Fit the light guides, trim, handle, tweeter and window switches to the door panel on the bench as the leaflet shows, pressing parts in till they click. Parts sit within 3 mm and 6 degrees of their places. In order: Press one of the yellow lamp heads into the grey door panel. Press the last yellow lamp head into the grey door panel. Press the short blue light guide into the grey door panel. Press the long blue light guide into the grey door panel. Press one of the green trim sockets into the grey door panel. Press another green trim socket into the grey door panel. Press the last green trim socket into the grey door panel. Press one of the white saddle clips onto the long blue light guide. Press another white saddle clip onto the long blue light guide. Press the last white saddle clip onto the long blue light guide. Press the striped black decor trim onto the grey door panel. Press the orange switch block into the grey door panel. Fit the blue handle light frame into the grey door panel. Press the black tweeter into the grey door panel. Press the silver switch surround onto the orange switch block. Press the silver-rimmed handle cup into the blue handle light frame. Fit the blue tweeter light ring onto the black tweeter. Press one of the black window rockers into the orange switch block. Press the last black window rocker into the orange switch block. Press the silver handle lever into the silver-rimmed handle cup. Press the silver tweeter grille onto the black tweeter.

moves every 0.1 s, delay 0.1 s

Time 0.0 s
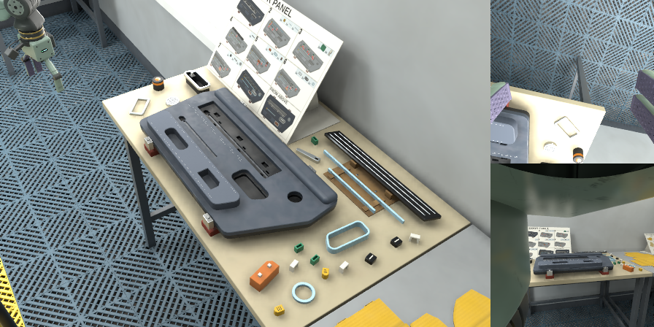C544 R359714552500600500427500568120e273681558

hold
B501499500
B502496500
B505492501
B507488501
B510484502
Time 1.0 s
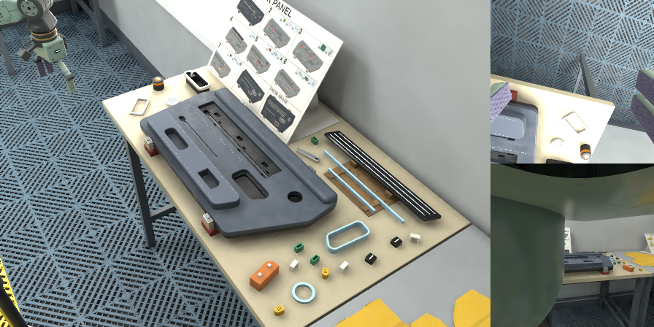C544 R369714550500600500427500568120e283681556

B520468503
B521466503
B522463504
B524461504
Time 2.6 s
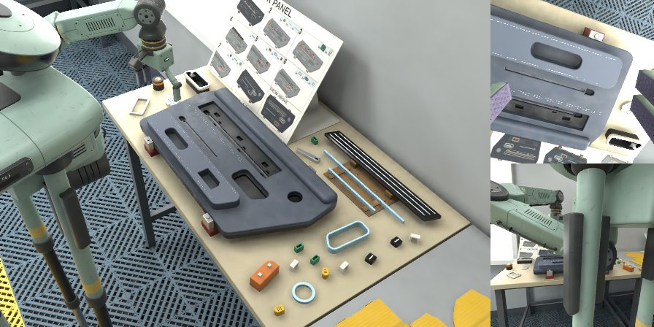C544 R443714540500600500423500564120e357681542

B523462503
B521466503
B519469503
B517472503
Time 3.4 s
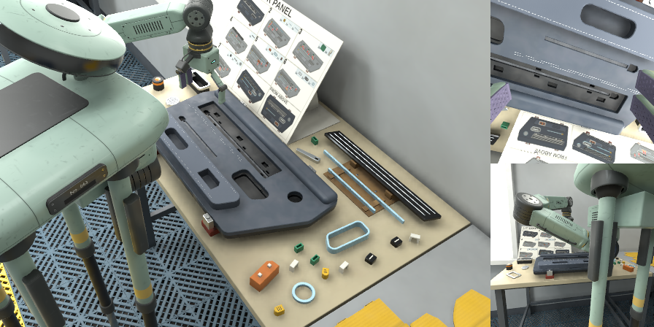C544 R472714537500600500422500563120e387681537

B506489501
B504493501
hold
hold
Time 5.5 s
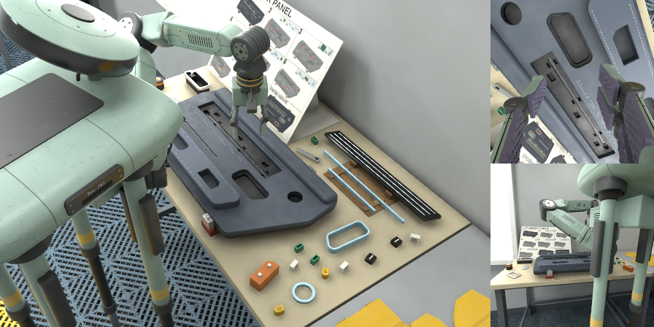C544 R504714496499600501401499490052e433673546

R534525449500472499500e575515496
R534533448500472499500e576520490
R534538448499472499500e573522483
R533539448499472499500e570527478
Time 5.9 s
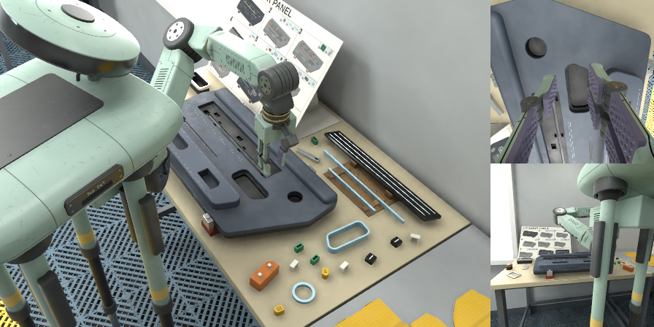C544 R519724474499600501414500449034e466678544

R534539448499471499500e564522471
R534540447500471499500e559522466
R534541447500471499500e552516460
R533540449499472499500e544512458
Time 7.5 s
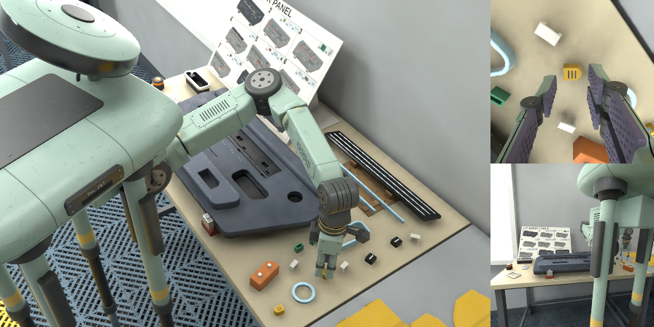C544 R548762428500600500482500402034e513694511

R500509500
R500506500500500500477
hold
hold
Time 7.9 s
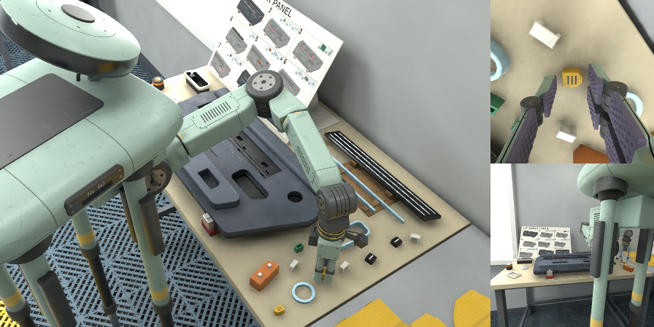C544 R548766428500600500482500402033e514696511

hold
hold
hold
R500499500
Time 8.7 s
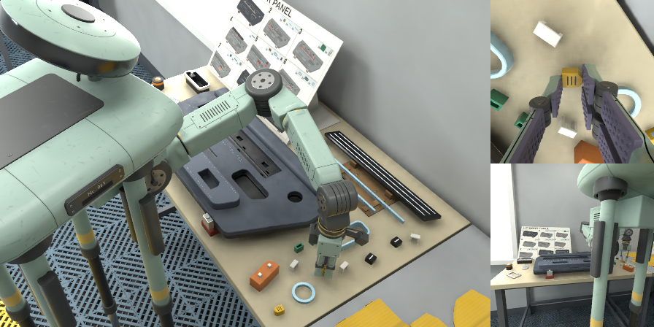C544 R548763429500600500482500402021e513694512

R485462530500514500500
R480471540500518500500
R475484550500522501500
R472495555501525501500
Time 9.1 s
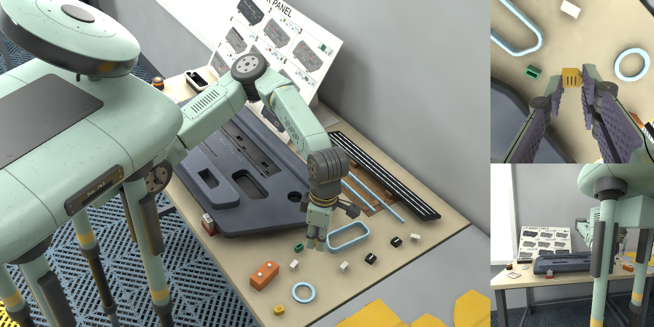C544 R542748440501600499465500407021e503688523

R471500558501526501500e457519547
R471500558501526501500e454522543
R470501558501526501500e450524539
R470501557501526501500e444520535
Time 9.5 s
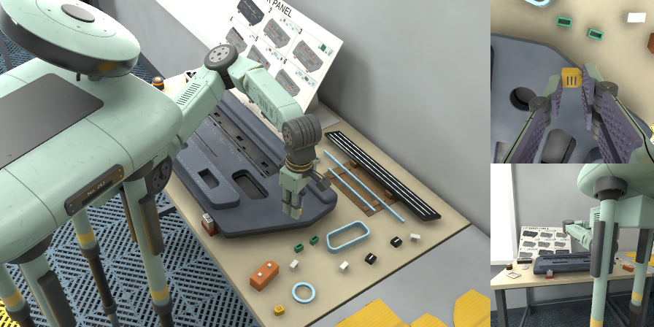C544 R530746464501600499433500426021e484695542

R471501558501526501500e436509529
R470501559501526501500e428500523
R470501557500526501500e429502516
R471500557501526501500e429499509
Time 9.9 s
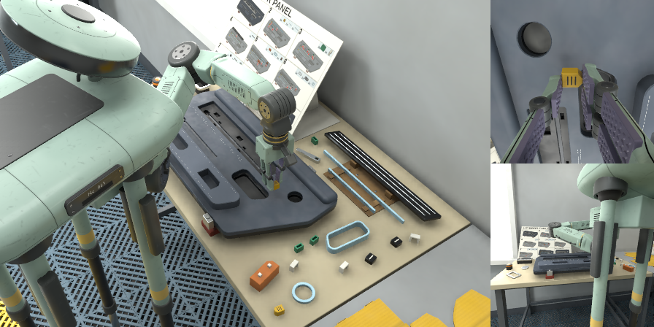C544 R517746489501600500410501456021e457700555

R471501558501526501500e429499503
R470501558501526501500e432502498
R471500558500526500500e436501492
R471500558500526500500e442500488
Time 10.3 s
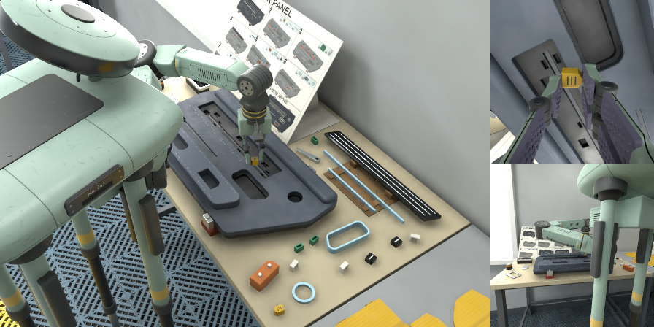C544 R505747513500600500400500493021e427701557

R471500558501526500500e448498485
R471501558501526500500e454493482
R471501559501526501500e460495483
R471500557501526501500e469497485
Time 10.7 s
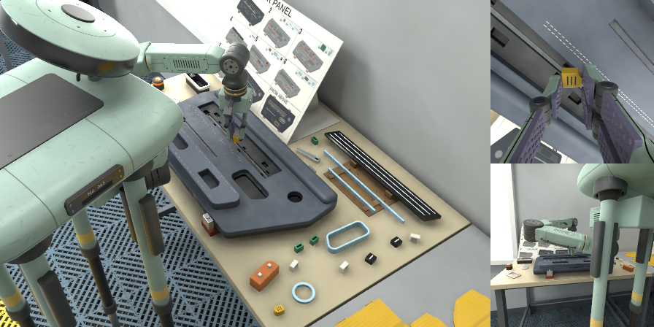C544 R492747538501600499405501531021e403701550

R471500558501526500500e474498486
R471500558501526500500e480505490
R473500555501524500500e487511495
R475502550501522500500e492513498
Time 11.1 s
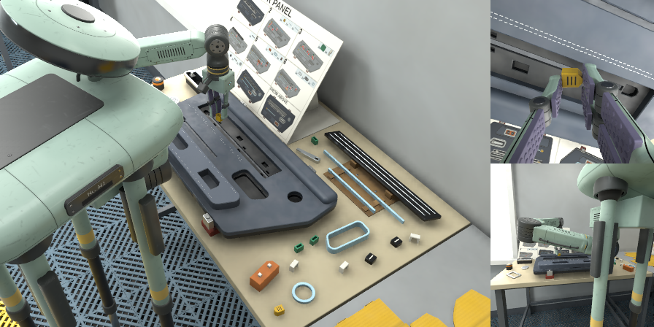C544 R479746562500600499423501564021e392701545

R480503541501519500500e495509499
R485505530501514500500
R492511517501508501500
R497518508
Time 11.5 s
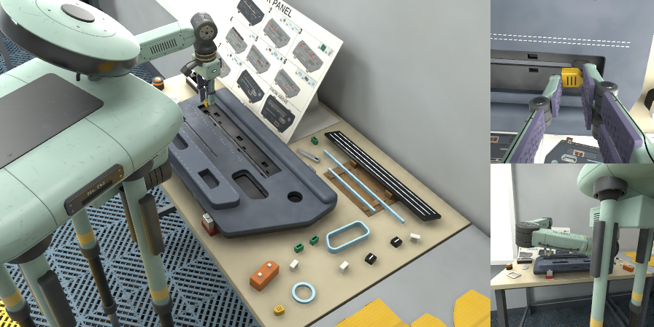C544 R470747579501600499443501582021e389705544

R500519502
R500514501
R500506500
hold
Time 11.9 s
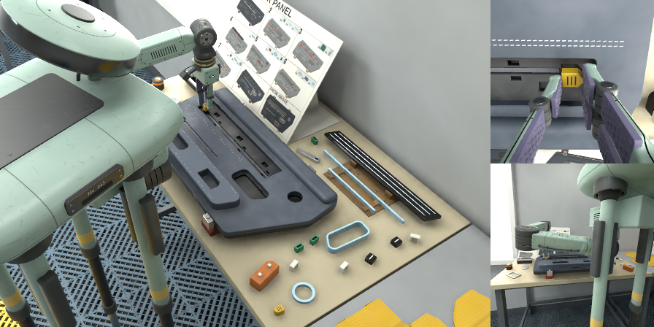C544 R469754581500600500446500584021e389709544

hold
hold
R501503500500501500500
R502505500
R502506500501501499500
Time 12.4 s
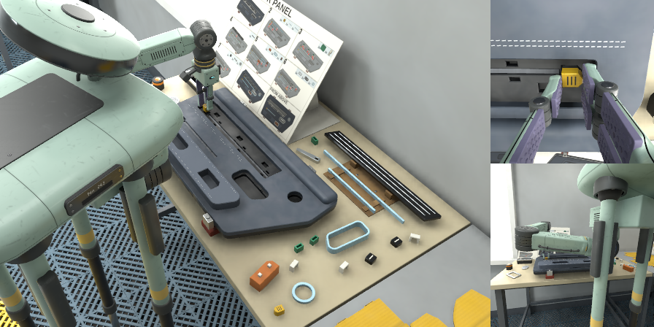C544 R470755581500600500446500584021e389709544

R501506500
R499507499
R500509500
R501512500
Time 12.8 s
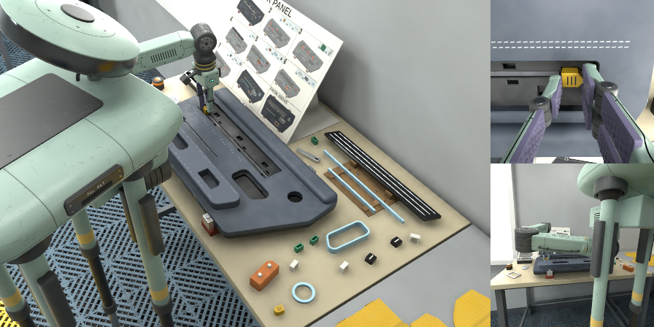C544 R470757581501600501447499585021e388711544

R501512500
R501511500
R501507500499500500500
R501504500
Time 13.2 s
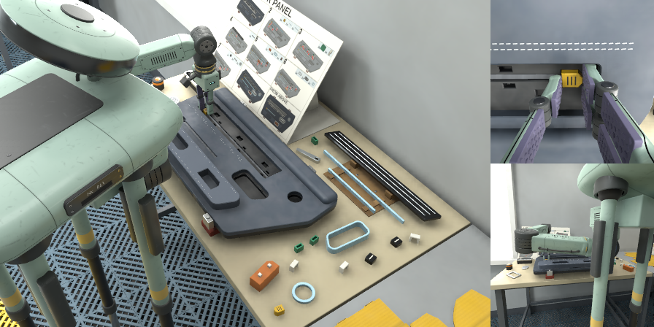C544 R470759581500600501447499585021e388712544

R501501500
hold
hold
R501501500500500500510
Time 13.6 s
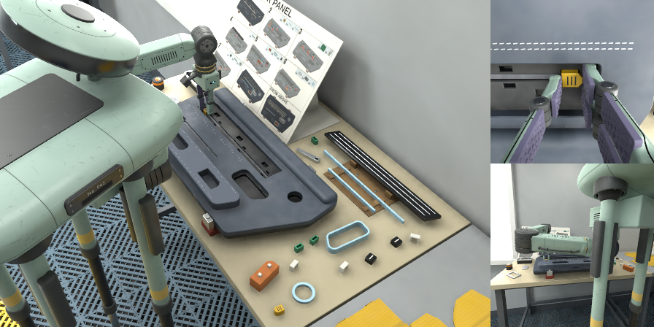C544 R470759581500600500447500585021e388711544

R501501500500500500505
hold
hold
R500496500
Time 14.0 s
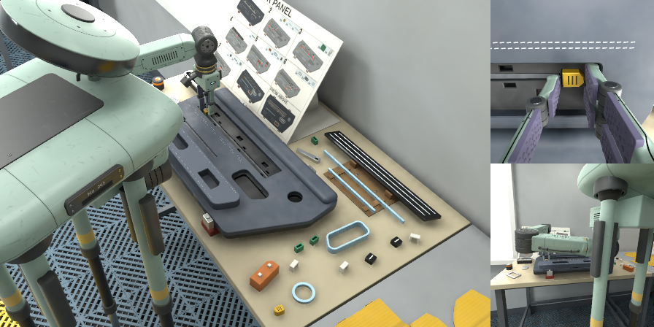C544 R470759581500600500447500585026e389711544

R500488500
R500477499500499500500
R501466496500498500503
R504467487500494500500
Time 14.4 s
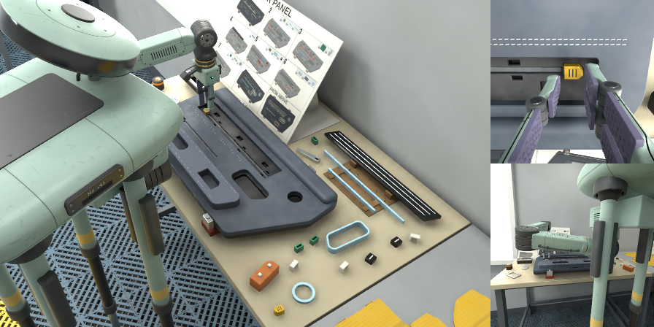C544 R470752581500600500446500584026e389709544

R508476476500488500500
R512487463500482500500
R516495451499476500500
R519499443499472500500
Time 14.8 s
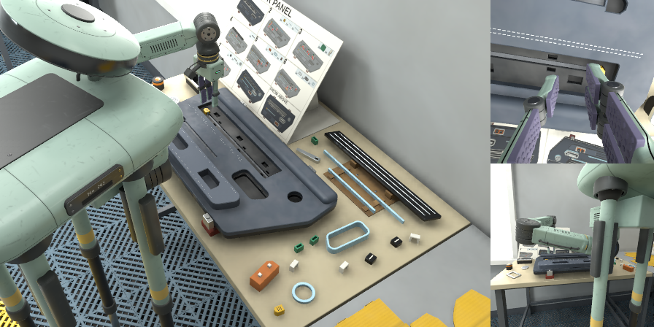C544 R474743569500600501430499571029e389702543

R519501440499471500500
R519501438499470499500
R519500437499470499500e513473498
R518500438499471499500e518474500
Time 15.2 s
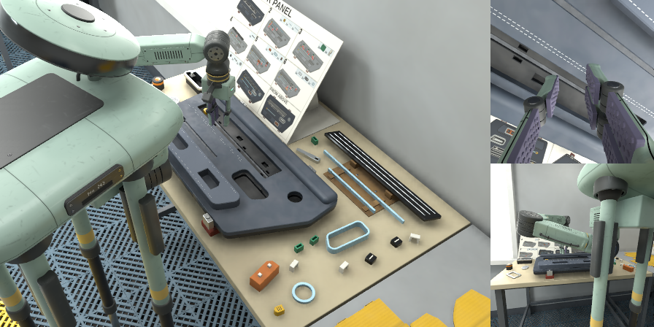C544 R482743543500600501406500535029e392694542

R518500437499470500500e526487509
R518500437498469500500e535498516
R518501438498470499500e544502518
R518501437499470499500e551500518
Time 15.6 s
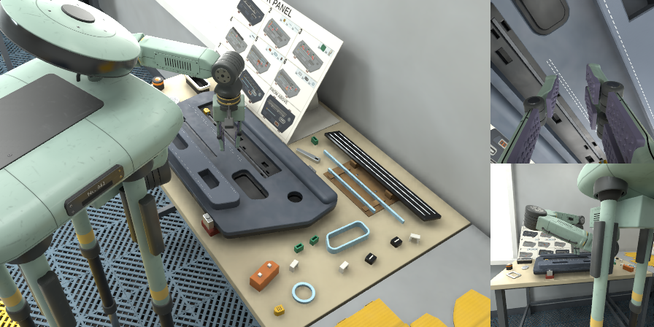C544 R490743517500600501400500492029e403687545

R518500436499470499500e560496515
R518500436499469500500e570498513
R517500437498470500500e579504508
R517501437499470499500e585508502
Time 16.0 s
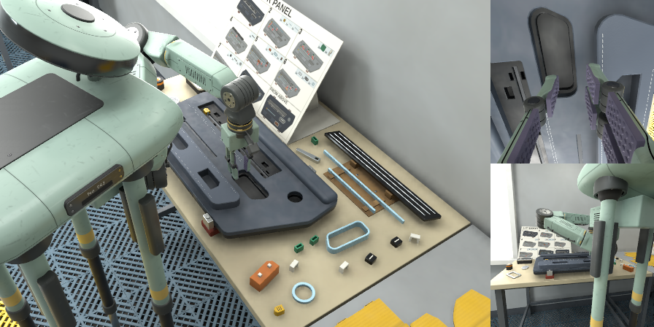C544 R498743491500600501413500450029e428685552

R517500436499470499500e587502490
R517500438499470500500e585501479
R517500437499470500500e585505471
R517500436499470499500e580506463
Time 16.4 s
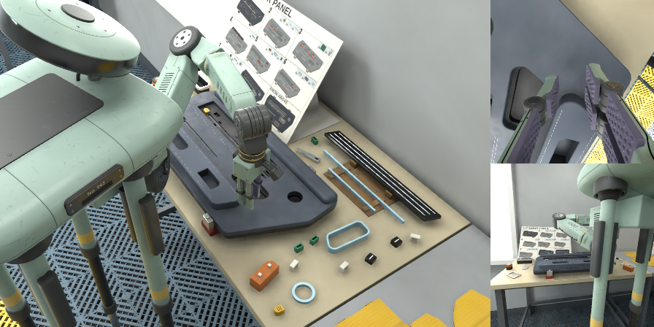C544 R505743464500600501443501418029e465685548

R516500436499470499500e572504455
R516502436499470499500e565505449
R516505435499469499500e561510444
R515512437499470499500e549506444
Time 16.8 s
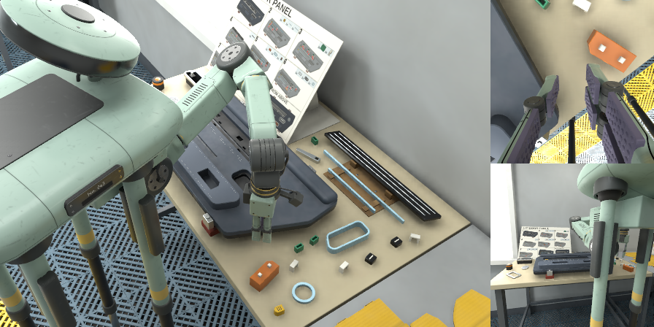C544 R512744437500600501484501401029e496686529

R515522437498470499500e544514441
R514529442499473499500e536516445
R512533449499476500500
R510529462499482499500
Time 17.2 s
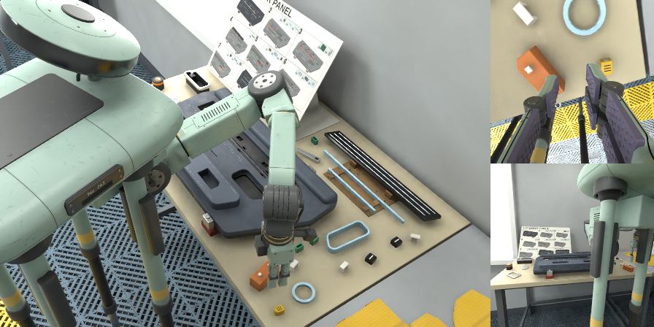C544 R518753412500600502526502403029e516691504

R507520475499488499500
R504511486498494499500
R502505494
hold
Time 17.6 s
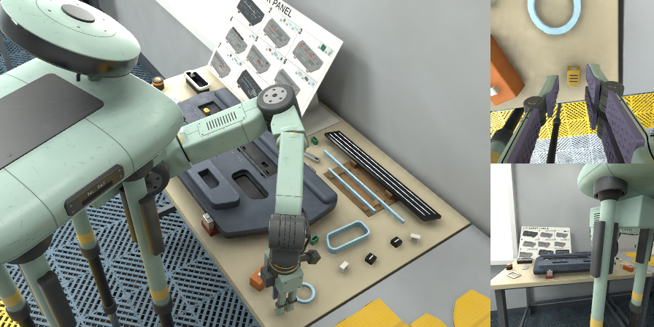C544 R520761403500600500541500409029e521693493

R501500500500500500500
hold
R500500500
R500502500
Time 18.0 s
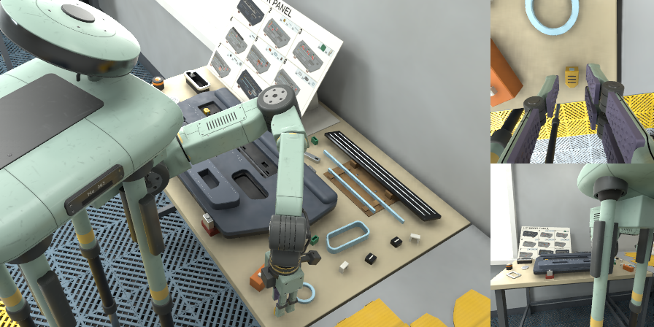C544 R520761403500600500541500409029e521693493

R500506500
R499510500
R499511500
R500510500
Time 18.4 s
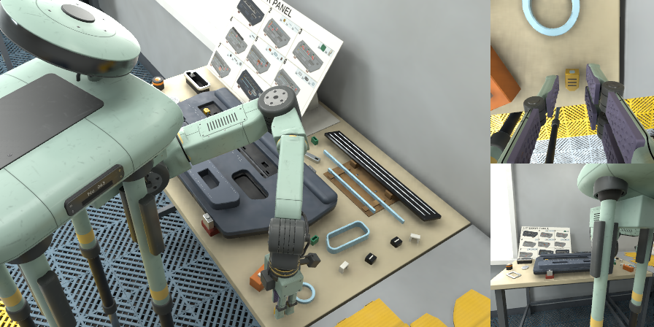C544 R520764403500600500541500409029e521694493

R500507500
R500504500500500500478
hold
hold
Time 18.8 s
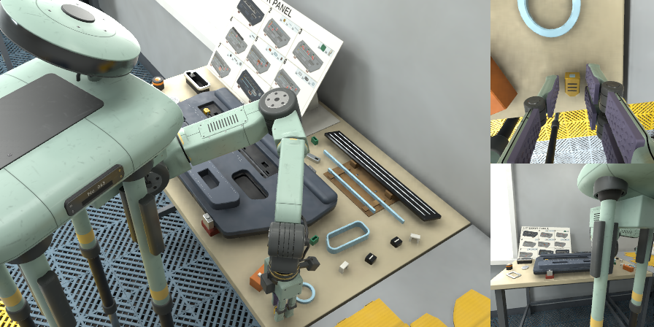C544 R520766403500600500541500409026e522696492

hold
hold
hold
hold
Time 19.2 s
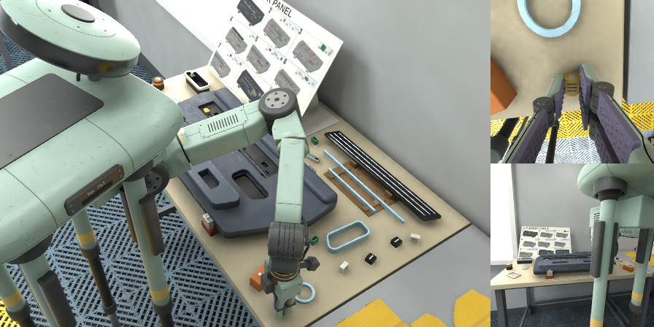C544 R520766403500600500541500409016e522696492

hold
R500496500
R500488500
R499476505500501500500
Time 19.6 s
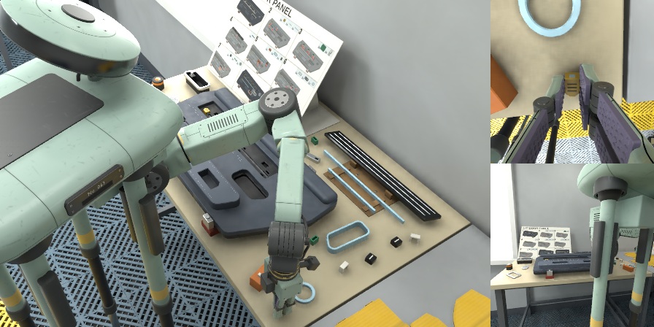C544 R520765403500600500541500409015e522696492

R498465513500503500500
R497459526500506500500e486486528
R494459539500508500500e482491538
R492468550500511501500
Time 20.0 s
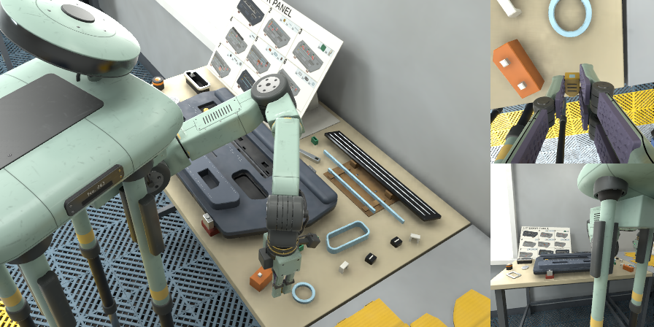C544 R519750410501600499535499406015e518690499

R490482558501513501500
R489493563501514501500
R488498564501514501500e464521556
R487500564501515501500
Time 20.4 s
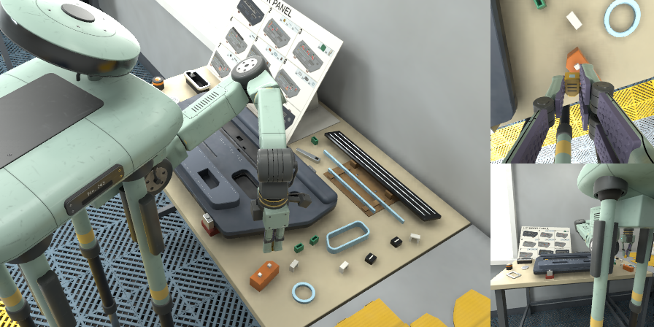C544 R514743435501600499517499401015e506691521

R486501563501515500500e447512551
R485501563501515500500e437504548
R484500562501514501500e430501542
R483500562501514501500e422499536
